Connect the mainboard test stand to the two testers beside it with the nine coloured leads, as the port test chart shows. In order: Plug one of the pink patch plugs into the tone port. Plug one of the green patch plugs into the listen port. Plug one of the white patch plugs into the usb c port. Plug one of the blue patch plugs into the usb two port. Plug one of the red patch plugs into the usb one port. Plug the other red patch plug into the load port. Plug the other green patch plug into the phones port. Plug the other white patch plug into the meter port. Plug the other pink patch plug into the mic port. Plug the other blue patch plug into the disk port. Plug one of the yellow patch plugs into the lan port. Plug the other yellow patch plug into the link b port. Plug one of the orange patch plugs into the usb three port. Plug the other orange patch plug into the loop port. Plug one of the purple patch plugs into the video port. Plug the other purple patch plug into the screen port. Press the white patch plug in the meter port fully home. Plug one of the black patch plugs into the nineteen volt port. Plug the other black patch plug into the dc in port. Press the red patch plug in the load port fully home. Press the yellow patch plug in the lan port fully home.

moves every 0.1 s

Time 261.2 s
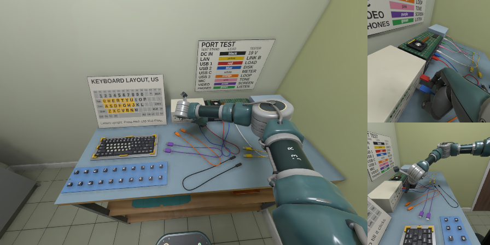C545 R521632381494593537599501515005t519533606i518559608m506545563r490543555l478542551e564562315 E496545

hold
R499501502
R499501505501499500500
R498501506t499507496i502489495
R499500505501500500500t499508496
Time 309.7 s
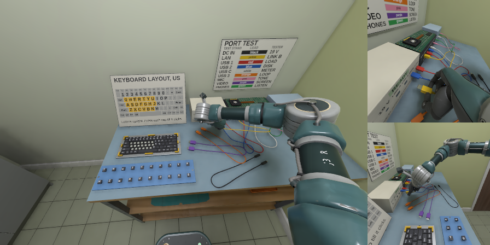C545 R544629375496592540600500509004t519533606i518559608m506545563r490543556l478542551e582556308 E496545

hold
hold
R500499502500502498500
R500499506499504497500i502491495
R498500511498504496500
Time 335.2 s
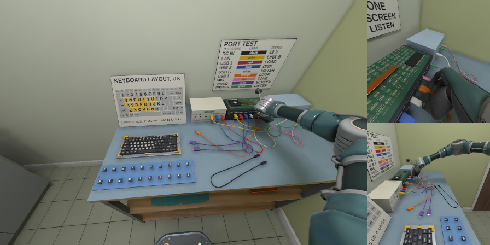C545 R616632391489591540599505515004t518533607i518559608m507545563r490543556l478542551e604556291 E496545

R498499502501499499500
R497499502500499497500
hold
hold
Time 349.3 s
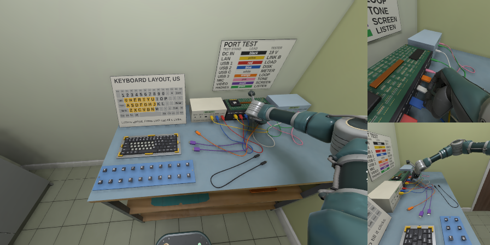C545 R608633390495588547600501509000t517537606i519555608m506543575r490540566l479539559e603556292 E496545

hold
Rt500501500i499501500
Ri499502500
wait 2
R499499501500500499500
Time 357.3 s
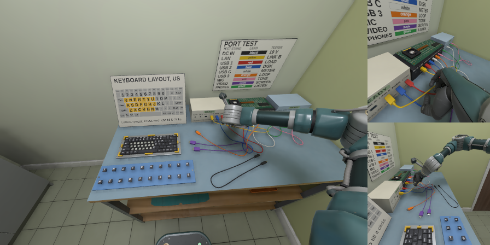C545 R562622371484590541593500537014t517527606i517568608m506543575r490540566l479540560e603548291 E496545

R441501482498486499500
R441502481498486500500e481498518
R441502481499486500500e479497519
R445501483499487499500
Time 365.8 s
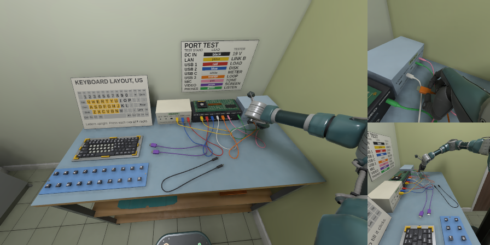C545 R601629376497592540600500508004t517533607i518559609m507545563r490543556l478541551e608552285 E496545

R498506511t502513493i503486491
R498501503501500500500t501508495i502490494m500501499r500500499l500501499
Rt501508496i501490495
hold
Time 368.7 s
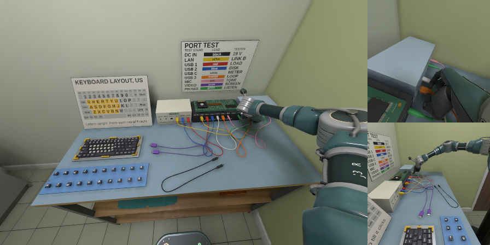C545 R600633390500592539600498504004t516533607i518559609m507546562r490543555l478542551e597555297 E496545

R498500501
R498500501500501500500i505478484
R497500502500501497500
R496500502500501495500
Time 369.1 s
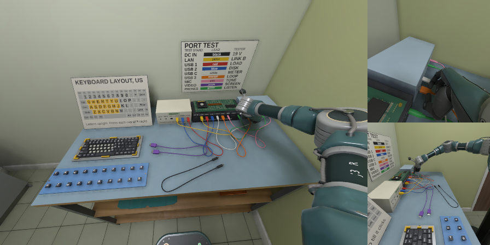C545 R600633390503592539600495503004t516533607i518559609m507546562r490543555l478542551e596556298 E496545

R496499503500501502500
R497499503500502508500
R498499503501502503500
R497499504501501494500
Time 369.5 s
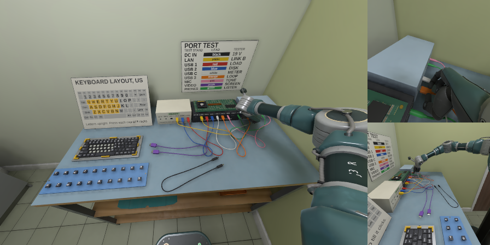C545 R600633391501592539600498500004t516533607i518559609m507546562r490543555l478542551e596556299 E496545

R497499504500501498500
R497498505500501506500
R497498505500501502500
R497499505500500494500
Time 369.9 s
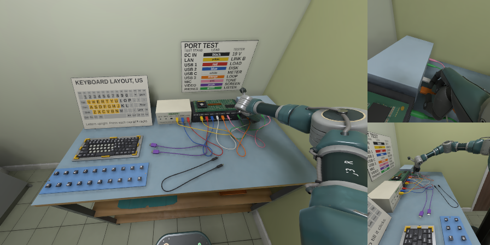C545 R600633392501592539600500498004t515533607i518559609m507546562r490543555l478542551e595557300 E496545

R496499506500499498500
R496499506501499507500
R497498506501499506500
R496499505501499499500
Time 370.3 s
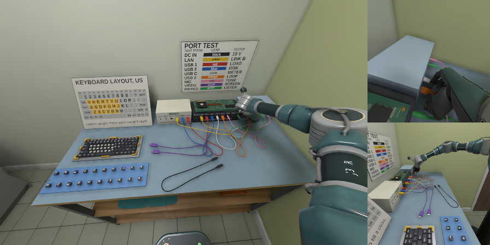C545 R600633392500592539600501498004t514533606i518559609m507546562r490543555l478542551e595557300 E496545

hold
R495499505500499498500
hold
R496499505
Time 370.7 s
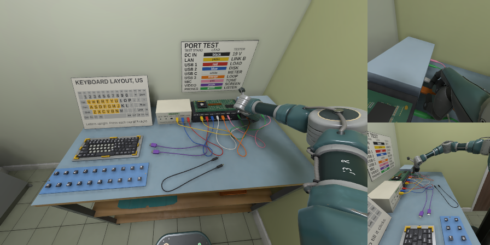C545 R600633393503592539600498498004t515533606i518559609m507546562r490543555l478542551e594557301 E496545

hold
hold
R497500502
R498500500500497500500
R499500499500496500500
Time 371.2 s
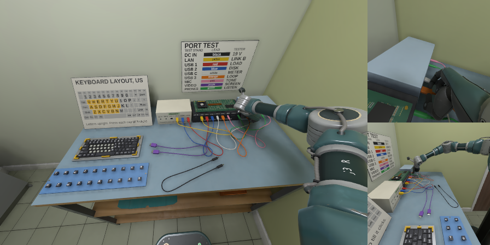C545 R600633393503592539600498499004t515533606i518559609m507546562r490543555l478542551e594557300 E496545

R500500498500496501500
hold
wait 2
R498499500t502512494i502487493
Rt499500500i500499500
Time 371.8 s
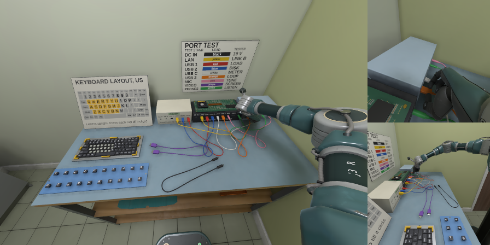C545 R600633392500592539600498503004t516533607i518559609m507546562r490543555l478542551e596556299 E496545

Rt500499500i500501500
R498498499t500498500i500502500
R499491498t501497501i500502500
R499483495501499500500t500497500i500502500
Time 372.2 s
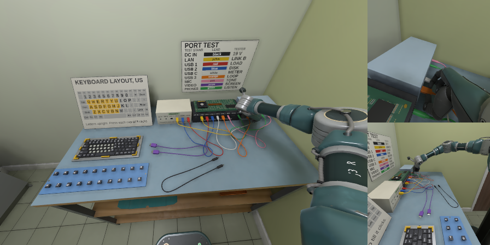C545 R600632392500592539600498503008t515531607i518562610m507546562r490543555l478542551e596556298 E496545

R500478486504498500500t501497500i500505499m500499504r500499504l500498503e515486486
R501478478506497501500t502499499i500504498m500499506l500499503
R502481476506497502500i500502499m500500506r500498507l501497504
R501485480505497502500m500500506r500499503l501499505
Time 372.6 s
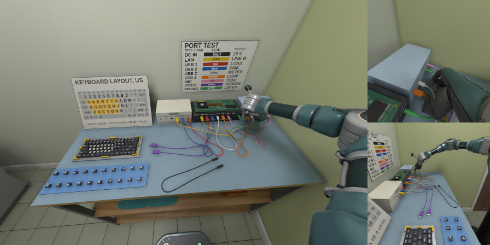C545 R600623385498589545600499506012t517529607i518566608m507545568r490541560l478540554e605551290 E496545

R499492489m500499505r500500502l500500503
Rm500499504r500500502l500500503
Rm500499503
R499499499r500500502
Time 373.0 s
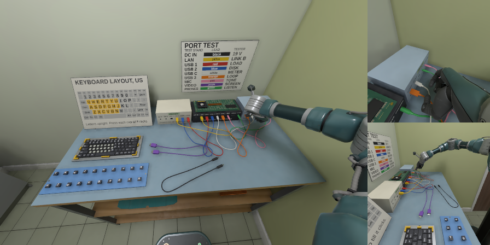C545 R600622383496588547600500508011t517529606i518566608m507543573r490541564l478539558e607550286 E496545

Rr500500502l501500501
hold
hold
hold
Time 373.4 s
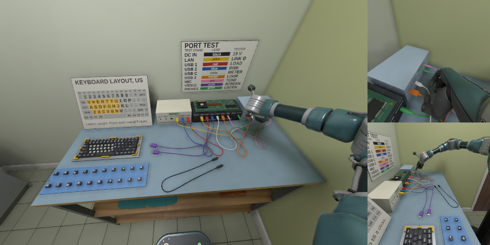C545 R600621383496588547600500508011t517529606i518566608m507543574r490541565l479539559e607550286 E496545

R488500496500497499500t500496500i499504499
R476500492500494499500
R461500487499490500500
R450500483499487500500
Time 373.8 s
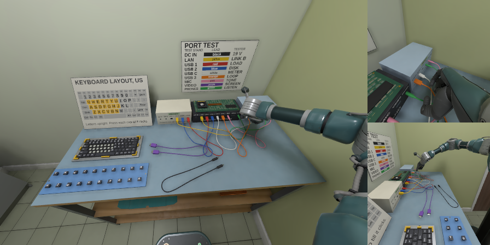C545 R592622380493589546599500516016t517525606i517569607m507543574r490541565l479539559e607550286 E496545

R441501481499484500500t500499500
R437502480499483500500e495498506
R436502480499483500500e493497509
R437502480499483499500e490498512
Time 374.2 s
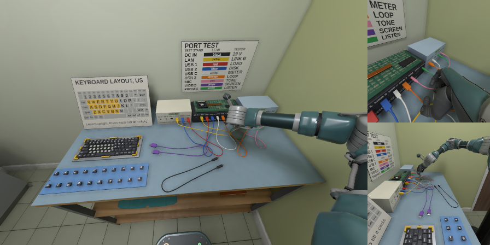C545 R563623371482589541591500541017t517524606i517570607m507543574r490541565l479539559e606550288 E496545

R437502480499483500500e486499515
R437503480499483500500e484498517
R436501480499483500500
R436501479499483499500
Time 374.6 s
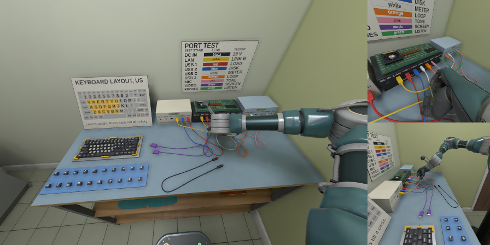C545 R537624363473590535579500561017t517524606i517570607m507543574r490541565l479539559e599548296 E496545

R436502479499483499500
R436502480500483500500
R437502480500483500500e469501522
R437502480499483499500e467498522
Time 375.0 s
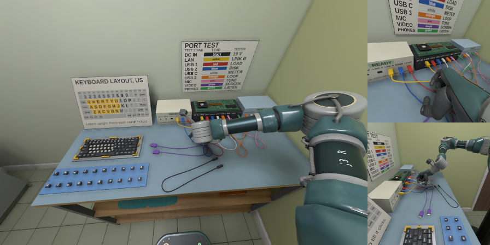C545 R511624354467590527562500579017t517524606i517570607m507543574r490541565l479539559e587549305 E496545

R436501480499482499500e464499521
R436502480499482499500
R436502480500483500500
R437501480500484500500
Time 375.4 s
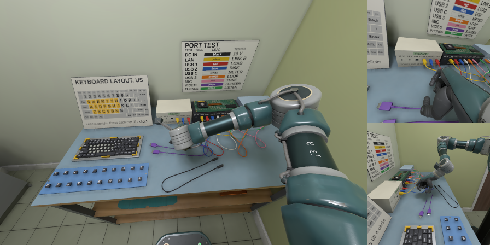C545 R488625347463591518543500590017t517524606i517570607m507543574r490541565l479539559e571550313 E496545

R440501480500484499500
R446503482500485499500e460502510
R463509488500490500500
R481514494500495500500
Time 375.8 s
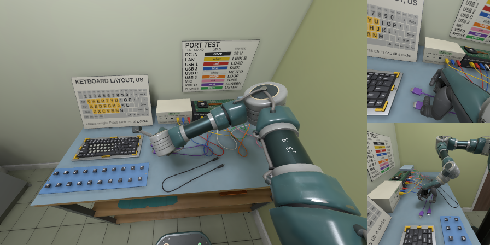C545 R467627340461592510525500597017t517524606i517570607m507543574r490541565l479539559e556551318 E496545

R495512497
hold
hold
hold
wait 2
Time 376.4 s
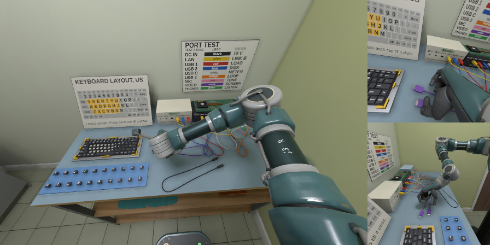C545 R466630339461592510524500597017t517524606i517570607m507543574r490541565l479539559e554553318 E496545

hold
R499500500
hold
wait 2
R499506496500497500500t500501500i500499500
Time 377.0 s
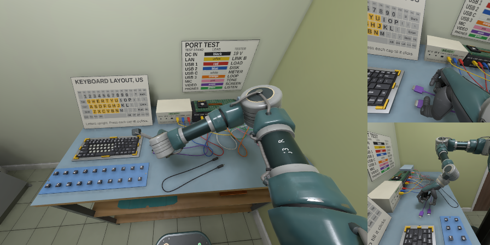C545 R466630340461591510523500597017t517524606i517570607m507543574r490541565l479539559e554553318 E496545

R500511494500493500500t500504499i501496499m500500498r500500499l500500499
R501516492500490500500t500501500i500499500m500501500r500499501l500500501
R501518491500489500500l500500501
R501521492500491500500m500500501r500500501
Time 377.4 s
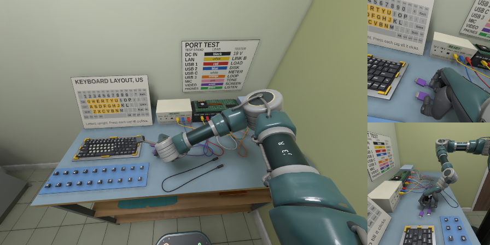C545 R466636337460592505512500599015t517526606i517568607m507544574r490540566l479539560e556556317 E496545

R500521494500493500500
R500519496500496500500
R499514498
R499508499
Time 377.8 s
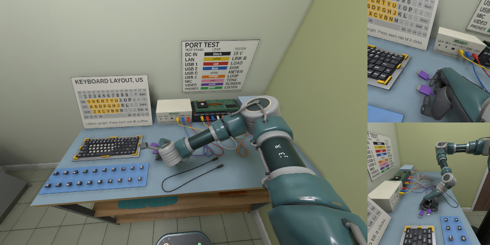C545 R466644335460591502505500600015t517526606i517568607m507544574r490540566l479539560e557561317 E496545

hold
R499503499500500500500
Ri500500501
hold
Rt499499501
R499502499t500502501i500498501
R499500498t500504501i500495501
R499499497
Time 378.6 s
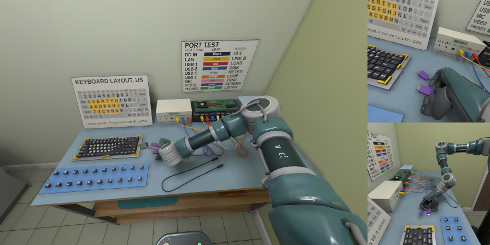C545 R466643336459591502505500600014t518527607i517567608m507544574r490540566l479539560e557561317 E496545

R499499497t500504500i501495500
Ri501494499
Ri501494499
Rt500499499i500499499
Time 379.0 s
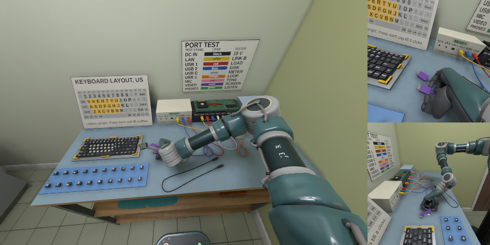C545 R466643335459591502505500600008t518530607i518562608m507543574r490540566l479539560e557561317 E496545

Rt500506497i501492496m500500499r500500498l500500498
R499498499t501514493i502486492m500500497r500500497
R499492499t502518491i504482490l501500497
R499484499t502518491m500500497r500500497
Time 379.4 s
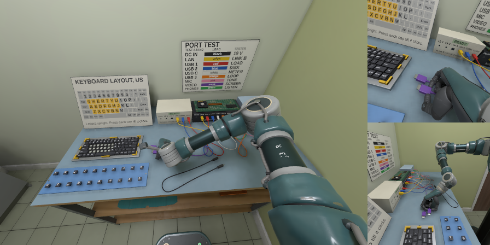C545 R466643335459591502505500600007t518531606i518561608m507544572r490540564l479539558e558560317 E496545

R500472499t502518491m500500497r500500497l501500498e504478500
R503463500500501500500i504482489m500500497r500500497l500500498
R517464504500506500500m500500497r500500497l500500498
R534473509500512500500
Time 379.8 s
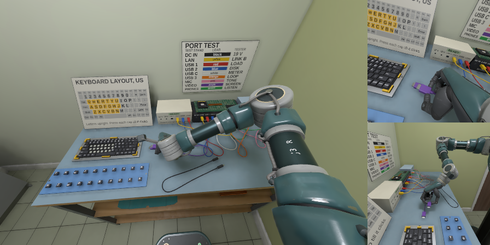C545 R468631335459591503506500600007t518531607i518561608m507544568r491540561l479540555e562551316 E496545

R548485513500518500500t501518490m500500497r500501497l500501498
R555494515500521500500e535495487
R557499516499522500500m500500497l500501498e533495486
R557499516500521499500m500501498r499501498l500501498
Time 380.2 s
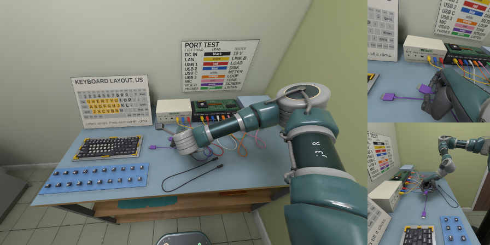C545 R491625342461591514535501594007t518531607i518561608m507544565r491541557l479541553e576548311 E496545

R558499516500521499500
R558501515500522499500
R557499516500522500500m500501499r500502499
R557499516500521500500
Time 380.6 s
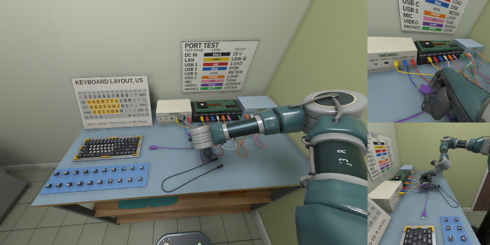C545 R512626349467591524559500581007t518531607i518561608m507545563r490542556l478541551e589549304 E496545

R557499516500521500500e524499481
R557499516500522499500e521497483
R557498516500522499500e518499484
R557499516500522499500e518500484
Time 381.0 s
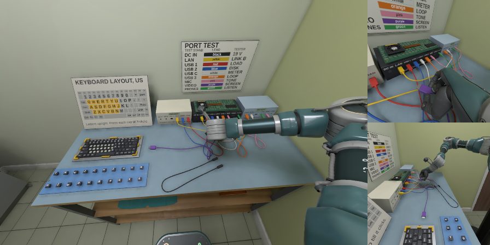C545 R536625356476591533581500559007t518531607i518561608m507545563r490543555l478541551e598548296 E496545

R558500516500522500500
R557499516500522500500
R557498516500521499500
R555499517500521499500
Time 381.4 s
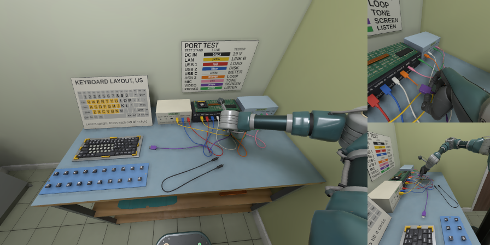C545 R564625365488591539596501528007t518531607i518561608m507545563r490543555l478541551e604549291 E496545

R547503521500518499500
R536508525500514500500
R518512525501508500500e487504514
R505512520
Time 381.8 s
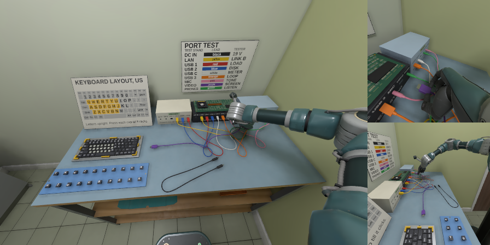C545 R580629374496592540600501508007t518531607i518561608m507545563r490543555l478541551e601551293 E496545

R498506511
R498502503
hold
hold
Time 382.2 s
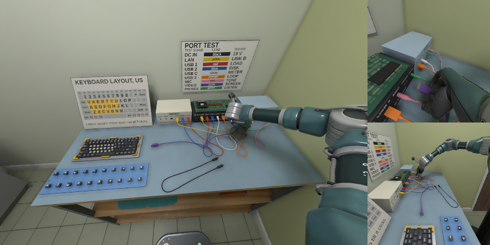C545 R580631378496591541600500508007t518531607i518561608m507545563r490543555l478541551e599552295 E496545

R499499499
hold
hold
hold
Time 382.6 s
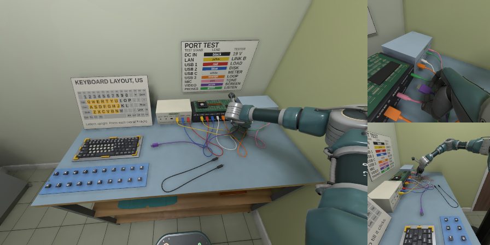C545 R579631378497591541600500508007t518531607i518561608m507545563r490543555l478541551e599552295 E496545

hold
hold
hold
R499499507499498501500t501519489i504481488
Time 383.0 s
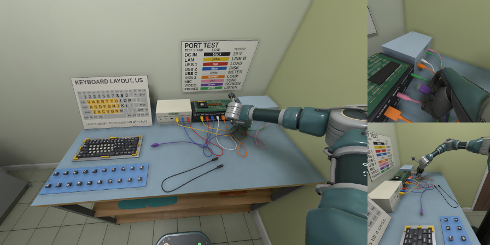C545 R579631378497591541600500508007t518531607i518561608m507545563r490543555l478541551e599552295 E496545

R499500514498497502500
R498502518498497502500
R498503516
R498502509
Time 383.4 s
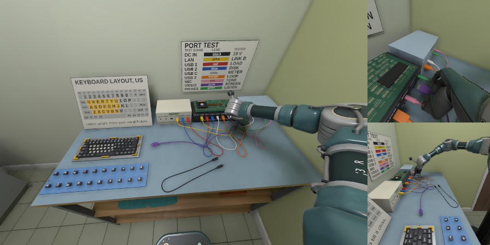C545 R579632383493592538599503511007t518531607i518561608m507545563r490543555l478541551e596553298 E496545

hold
hold
R500499499
hold
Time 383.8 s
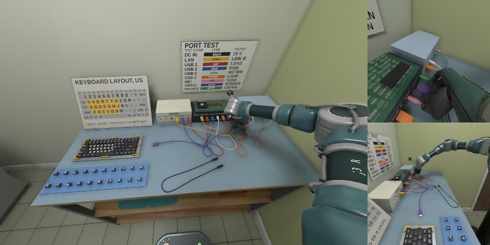C545 R579632385493592538599503511007t518531607i518561608m507545563r490543555l478541551e596553299 E496545

hold
hold
R499499500500501500500
R499500502499502500500
